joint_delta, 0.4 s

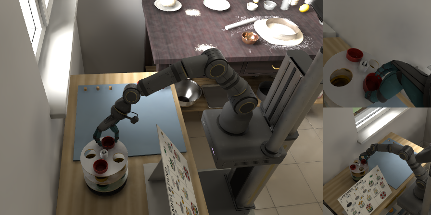R joints -2 33 3 83 26 29 -18, 621 107 177, -3 25 -97, 99 14 0, 45, tips 13 11 104, 18 68 105, 3 68 105. Torso joints 562. Base. Camera 588 807 1095, -16 -68 -72, -99 15 8

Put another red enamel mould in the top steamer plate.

R499493496496497511505503t500498500i500501500m500501500 B500500500
